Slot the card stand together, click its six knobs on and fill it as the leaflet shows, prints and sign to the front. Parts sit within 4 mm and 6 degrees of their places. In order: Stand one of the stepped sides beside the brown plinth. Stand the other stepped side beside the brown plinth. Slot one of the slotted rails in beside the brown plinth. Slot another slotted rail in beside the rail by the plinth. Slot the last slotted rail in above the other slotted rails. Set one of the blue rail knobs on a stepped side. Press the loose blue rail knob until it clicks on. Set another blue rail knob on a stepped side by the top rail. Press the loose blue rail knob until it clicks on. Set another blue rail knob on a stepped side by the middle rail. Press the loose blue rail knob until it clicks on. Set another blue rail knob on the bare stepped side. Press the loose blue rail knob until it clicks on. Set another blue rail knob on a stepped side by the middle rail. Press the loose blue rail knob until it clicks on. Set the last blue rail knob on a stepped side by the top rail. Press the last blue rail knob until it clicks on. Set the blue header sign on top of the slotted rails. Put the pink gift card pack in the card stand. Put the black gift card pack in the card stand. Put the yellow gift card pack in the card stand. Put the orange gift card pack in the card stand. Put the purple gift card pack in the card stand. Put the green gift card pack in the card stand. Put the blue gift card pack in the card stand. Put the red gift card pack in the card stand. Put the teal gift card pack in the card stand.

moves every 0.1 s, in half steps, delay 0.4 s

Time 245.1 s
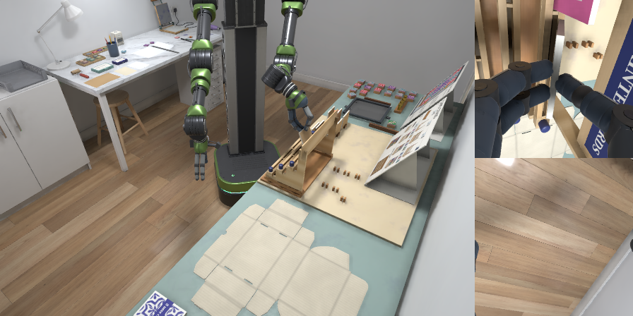C538 R462721511500598481494481402126t500425646i512574647m488574647e462631585 L566675517529591471576459449001t500510645i512491647m488491646e557654624

L499504510
L499504512500500502500
L503502510502500504500
L512500503509500513500
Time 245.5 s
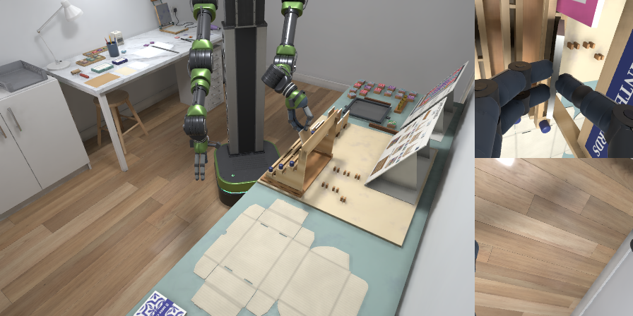C538 R462721511500598481494481402126t500425646i512574647m488574647e462631585 L566676518529591471576460450001t500510645i512491647m488491646e557654624

L522496494516500523500
L529494486520500526500
L528494480518500521500
L526498478510500505500
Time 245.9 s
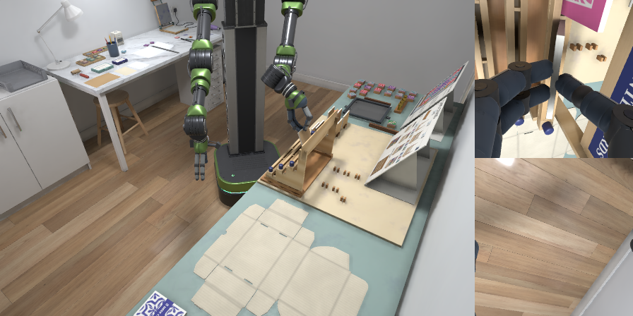C538 R462721511500598481494481402126t500425646i512574647m488574647e462631585 L566677519528592471577461449001t500510645i512491647m488491646e557655625

L522502476501500488500
L516508479494500476500
L511512481490500471500
L507510487490500477500
